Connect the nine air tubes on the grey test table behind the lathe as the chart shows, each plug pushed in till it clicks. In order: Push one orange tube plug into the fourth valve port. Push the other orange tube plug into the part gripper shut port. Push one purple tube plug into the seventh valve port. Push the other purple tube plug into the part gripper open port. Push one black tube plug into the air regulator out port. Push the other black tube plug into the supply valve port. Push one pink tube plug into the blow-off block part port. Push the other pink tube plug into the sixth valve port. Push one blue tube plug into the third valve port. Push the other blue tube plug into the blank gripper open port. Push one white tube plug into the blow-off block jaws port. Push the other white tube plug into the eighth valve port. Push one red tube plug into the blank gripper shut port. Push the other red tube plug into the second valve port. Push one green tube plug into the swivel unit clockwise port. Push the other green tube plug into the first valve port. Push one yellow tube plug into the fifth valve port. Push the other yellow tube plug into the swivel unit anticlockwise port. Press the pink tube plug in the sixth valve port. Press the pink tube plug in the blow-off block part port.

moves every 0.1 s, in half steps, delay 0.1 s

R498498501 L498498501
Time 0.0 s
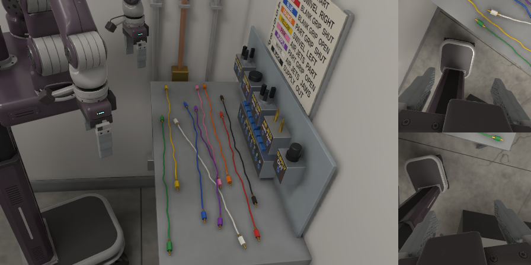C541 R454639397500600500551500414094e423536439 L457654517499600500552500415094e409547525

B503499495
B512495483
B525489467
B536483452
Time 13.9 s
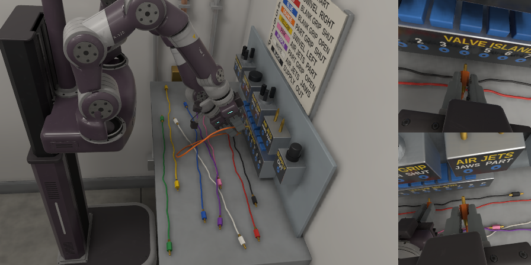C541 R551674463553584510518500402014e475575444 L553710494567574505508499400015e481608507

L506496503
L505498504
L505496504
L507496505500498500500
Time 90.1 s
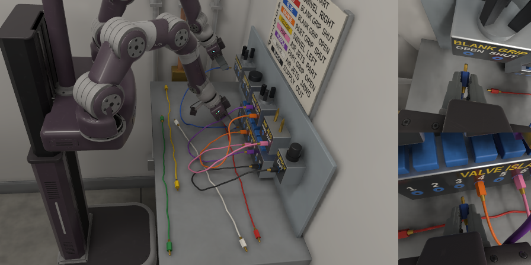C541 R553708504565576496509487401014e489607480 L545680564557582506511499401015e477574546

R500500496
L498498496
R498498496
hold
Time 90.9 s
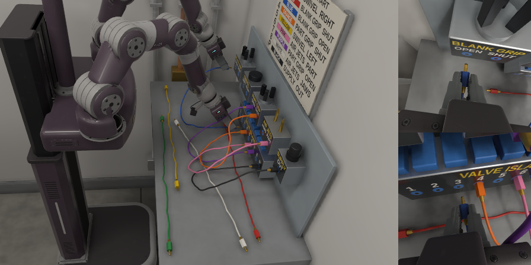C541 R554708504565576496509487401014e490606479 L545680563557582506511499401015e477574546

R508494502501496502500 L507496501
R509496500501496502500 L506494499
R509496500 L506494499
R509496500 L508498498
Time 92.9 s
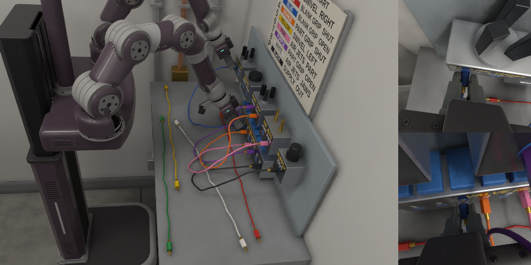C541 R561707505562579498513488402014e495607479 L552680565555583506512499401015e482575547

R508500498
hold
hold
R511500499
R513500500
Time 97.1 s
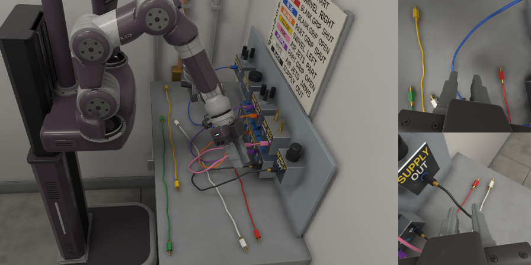C541 R549676418547575453433495426024e482577441 L513694531508585552599498487025e471587515

R509532389501532497500 L463528461498462501500
R508544396500532496500 L463528461496462502500
R507554403500530496500 L463528461496462502500
R502568424500526496500 L462530463496462502500
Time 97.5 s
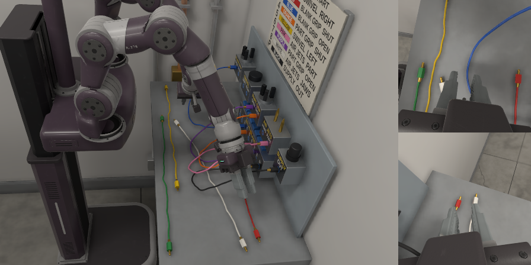C541 R552684396537574444418497442024e490584433 L506700523493586551599499515025e475591509

R501580447501524497500 L465530464496462502500
R498590471501520497500 L471534470496464500500
R496592488501514497500e545574492 L478540480497470499500
R496572500499508498500 L488536490497480499500
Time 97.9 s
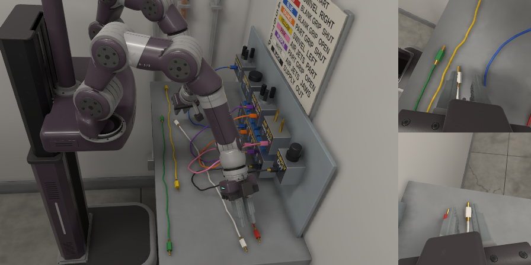C541 R553701385529574440410499456024e499598427 L499706515480586547592499540025e478597505

R496546505499504498500 L494528497497490499500
R495522503 L496514500498496501500
hold
hold
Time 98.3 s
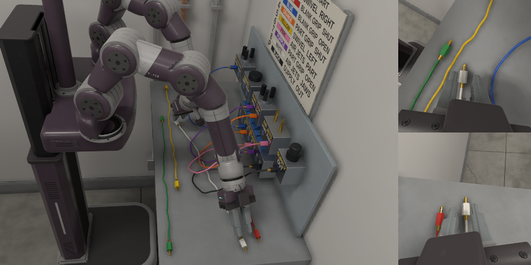C541 R553710385527574438409499459024e504607426 L498712514476586545588500547025e481602504

hold
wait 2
R497498504 L499500503
R498498505 L498500505
L498500505
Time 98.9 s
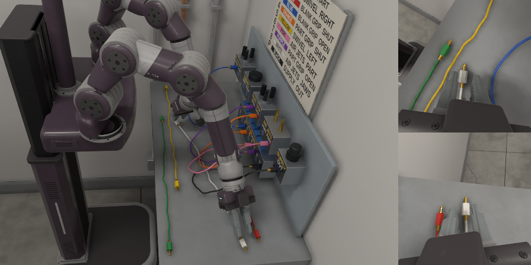C541 R553710386528574439409500459024e504607426 L498712515476586545589500547025e481602504

hold
hold
hold
R499504498500502500500 L496506502499498498500
R501510493502506499500 L496516502499496498500
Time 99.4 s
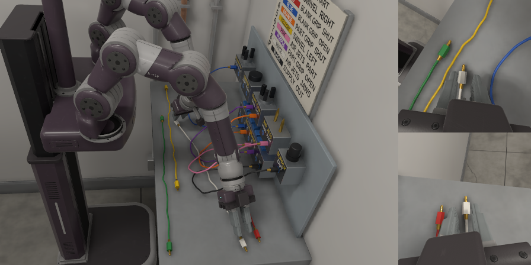C541 R553710386528574439409500459024e504607426 L498712515476586545589500547025e481602505

R503520489502508499500 L496526502499494498500
R505526488500508500500 L497530499499494498500
R502526492500506500500 L497530499
R499520498 L496524502
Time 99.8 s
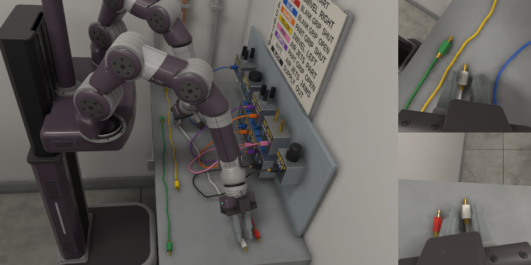C541 R554715383524574438407500464024e507611425 L498717515475587544587500550025e483605504

R496512502 L496514502
R497506504 L496506502
L498502501
hold
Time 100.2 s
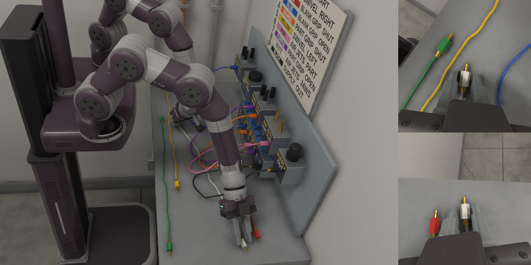C541 R554718383524575438407500464024e508614425 L498720515475587544587499550025e484608504

hold
R498498501500500500476 L498500501498498501476
hold
L498500501500500500500
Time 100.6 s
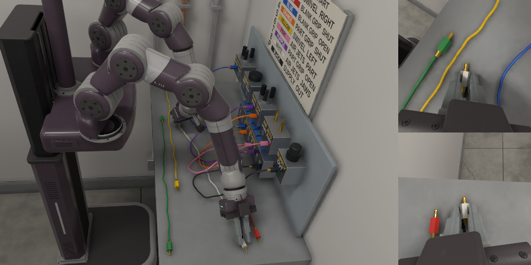C541 R554718383524575438407500464015e508615425 L498720515475587543586500551015e484608504

hold
hold
hold
R491486500 L496486502499500498500
R484472500502498499500 L496470502497502499500
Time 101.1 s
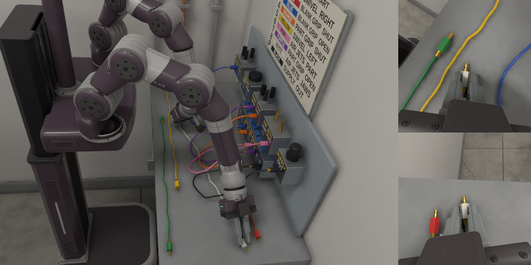C541 R554718383524575438407500464014e508615425 L498720515475587543586500550015e484609504

R468454499505496502500 L493450504496504497500
R450444500506496503500 L492438506496508497500
R428448502507494505500 L494442510495512498500
R412458506510490506500 L497454515495516498500
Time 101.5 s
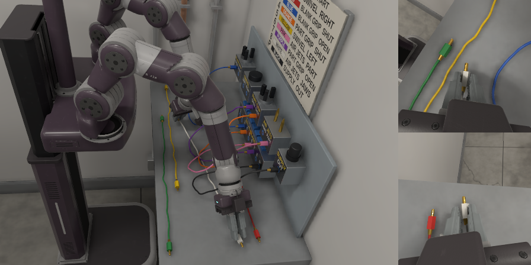C541 R548710383525577441408501462014e502605424 L497712515478588542588499547015e480600506

R406466512511486508500 L502464517492518498500
R412466518511484508500 L504466516492522498500
R438462524509482509500 L507462510492528498500
R464456531510478510500 L507456501492534498500
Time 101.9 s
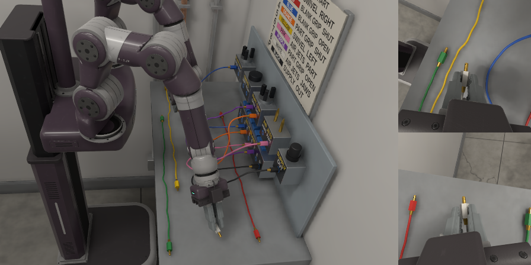C541 R531703385528582449412500453014e487593423 L498703518485591539594500535015e474591510

R485452535510476510500 L510452493490536498500
R497448538512474510500 L510450488491538500500
R503448539511472508500 L511448487491538500500
R504450541509472509500 L513448486491538500500
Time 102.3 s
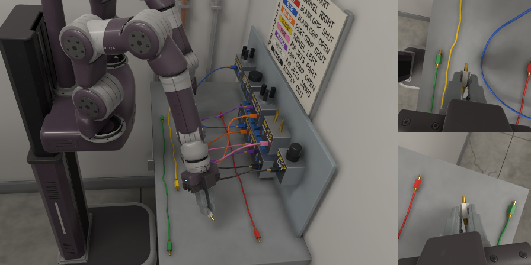C541 R526693392530587460421498438014e479582425 L500694517496594535599501510015e466583513

R504458546506472508500 L519454485491538500500
R506470554506472508500 L526464486494538501500
R510482561506470506500 L536472483496538500500
R511492567505470504500 L544478481497538499500
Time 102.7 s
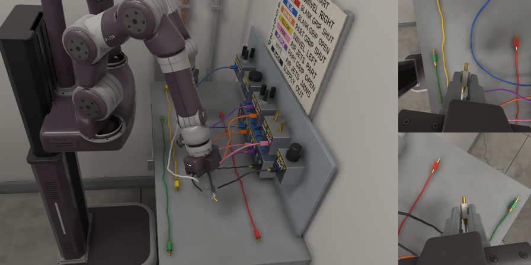C541 R527685401532590470435498424014e477572427 L504685514505596529598501482015e461577516

R512498569502470504500 L548480479498540501500
R510498570501472502500 L549480478498540501500
R510498570500470500500 L548480479500540500500
R509498572499470498500e500500525 L548482479501540497500
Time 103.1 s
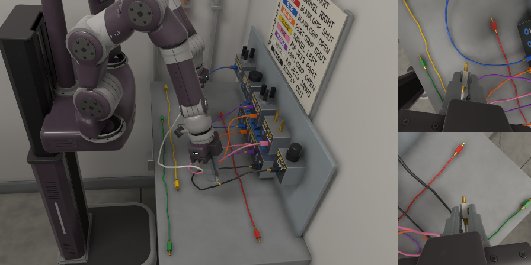C541 R529684415534591478452497412014e478570431 L514680509512596525589501455015e463576515

R509498572499470498500 L547480477501540497500
R508498570500470496500 L547480477503538496500e523486488
R508498570499470494500 L547480477503538496500e521488489
R508496570498472492500 L547482477503540494500e516494492
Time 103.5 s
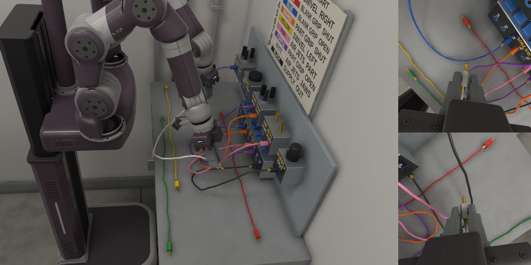C541 R531684430540591485472496404014e477571437 L524677504519596522573501432015e466575513

R508496570497472490500 L545480478503540494500
R507496569498472488500 L543480479504538491500
R506496570498470488500e477516517 L542478477504538491500
R509498568499472485500e492516518 L542480477504538491500
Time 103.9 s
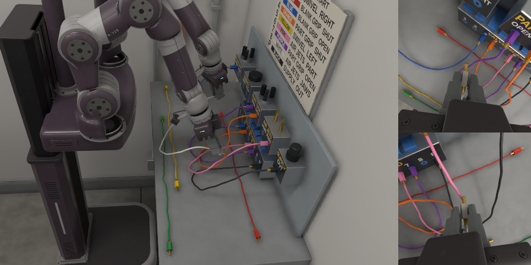C541 R533684444548587491491495401014e472574441 L534673500529594517551500414015e469574512

R519508560499474485500e502524517 L539484479503534489500e503500501
R532524551499476485500 L533494485503530489500
R550544534499480485500 L525502491502526490500
R566558521501484486500 L518508495502522490500
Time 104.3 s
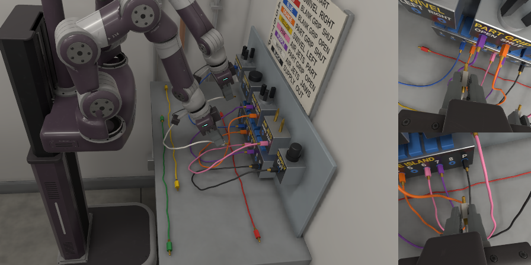C541 R537686456557582499508493401014e472579445 L542671495539592511528500404015e471575511

R573566513502486487500e550584505 L512514498502518490500e501502502
R571566510501490488500 L512514501502514492500
R564560509502494490500 L510514502500508496500
R551548507501496493500 L505510502499504498500
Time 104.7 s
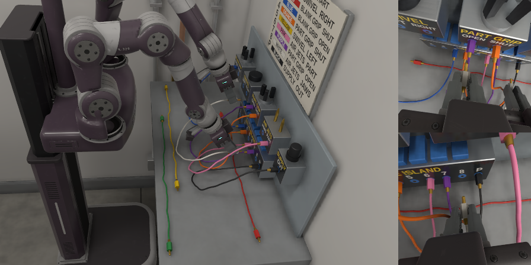C541 R552700459564577505517492402014e482596446 L546673495546589507514500401015e472576512

R534530504 L501506502
R520518503 L498502501
L498500501
hold
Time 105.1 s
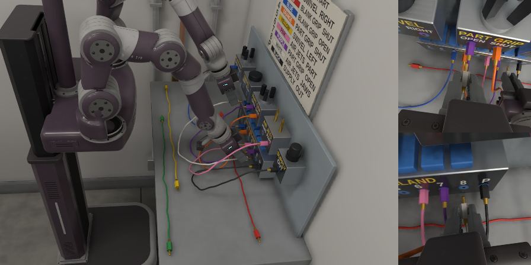C541 R561707460566575506519491402014e489605447 L547675495546588506513500401015e473577512

R498498501
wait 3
L497498499
hold
L497498499
hold
hold
R500498500
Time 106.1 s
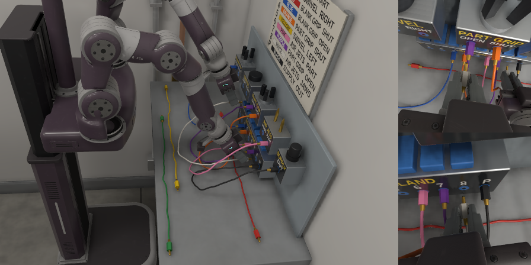C541 R561708460566575506519491402014e489605447 L547675495546588506513500401015e473577512

R504496500497500499500
R506496499494502501500
R506496499494502501500e506500506 Le500498500
R507496501495502498500e503502505
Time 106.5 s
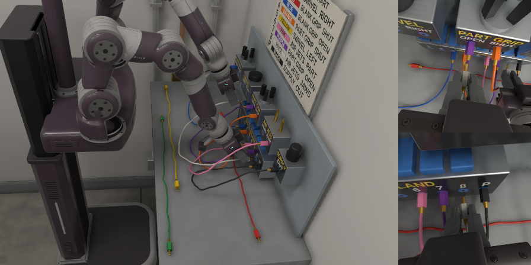C541 R562707460566575504518489402014e490605448 L547675495546588506513500401015e473577512

R507496501e500504504 Le502498499
R507496501497502499500e502504504
R508498502e501506502 Le500498500
R508498502e503506501
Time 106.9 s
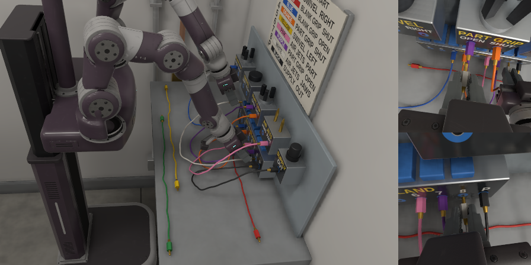C541 R564707460566575501517487402014e490606449 L547675495546588506513500401015e474577511

R510496502
R510496502
R513496502
R515496503
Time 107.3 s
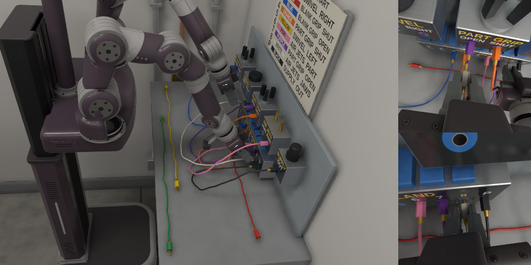C541 R566707461566576501517487402014e491606449 L547675495547588506513500401015e474577511

R517496502
R517496502
R520496503
R523496506
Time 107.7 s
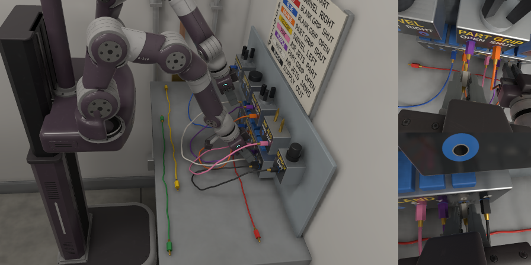C541 R567707461565576501517487402014e493606449 L547675495547588506513500401015e474577511

R528494505
R525494505
R530494505
R535494506
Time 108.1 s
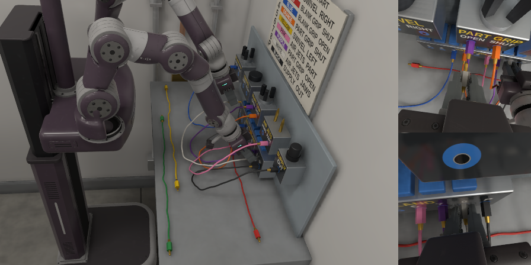C541 R568707461564577500517487402014e494606449 L547675494547588506513500401015e474577511

R503502501500500500500
hold
R503502501
hold
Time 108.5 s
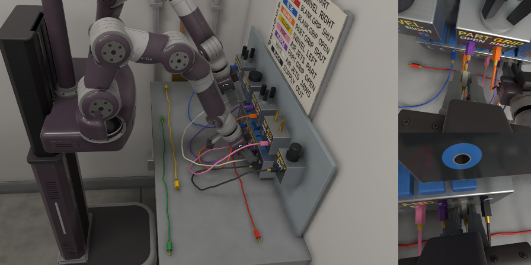C541 R568707461563577500517486402014e494606449 L548675495546588506513500401015e474577511

hold
hold
hold
R503500501500500500510 L497498504
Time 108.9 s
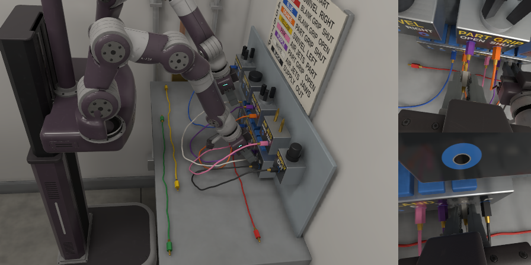C541 R568707461564577500517487402014e494606449 L547675495546588506513500401015e474577511

R500500500499500498506 L496498509
R498496501 L495500516
R489490501500500500503 L495498521
R479474500 L495496521
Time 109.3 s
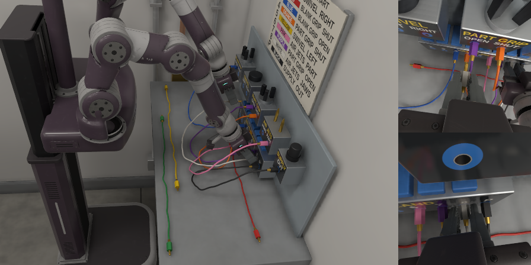C541 R568707461564577500517486402020e494606450 L547675497546588505513499401015e473577512

R470460495500502500500 L495496516
R460440489501504502500 L496498509
R454424482502508504500
R450414479500510504500
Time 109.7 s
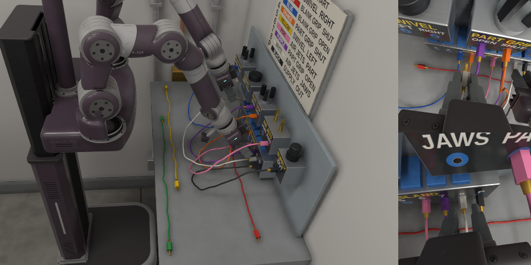C541 R561698459563578499515487402024e489599448 L547675500546588506513500401015e473576514

R448412475500512504500 L499498498
R449410473501512506500 L500498496
R452414469501512506500 L500500487
R463428456500514509500 L496502463
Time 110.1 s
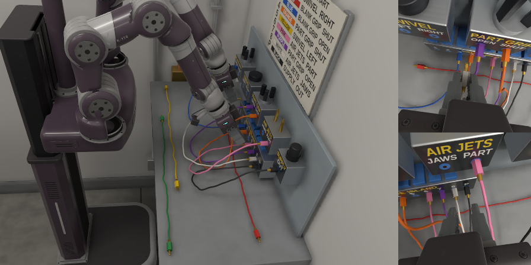C541 R551680454561579496508489401024e478581445 L547675499546588506513500401015e473576514

R476448438500518509500 L492502438
R492472418501520511500 L494504417
R504488402501522511500 L499506405
R513498393501524511500 L521506405499502498500
